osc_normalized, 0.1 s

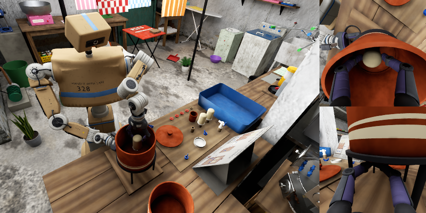R 486 159 107, 68 71 17, 72 -69 -2, 0, tips 0 -7 145, 0 7 146. L 498 175 218, 0 1 -100, 62 79 0, 40, tips 0 27 145, 0 -29 146. Base. Camera 1032 44 907, -70 30 -65, 33 94 9

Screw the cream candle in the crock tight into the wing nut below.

[0.000, 0.000, 0.000, 0.000, 0.000, 0.000, 1.00, 0.000, -0.063, 0.046, 0.000, 0.078, 0.069, 0.000, 0.000, 0.000, 0.000, 0.000, 0.000, 0.60, 0.000, 0.066, 0.032, 0.000, -0.098, 0.065, 0.000, 0.000, 0.000]
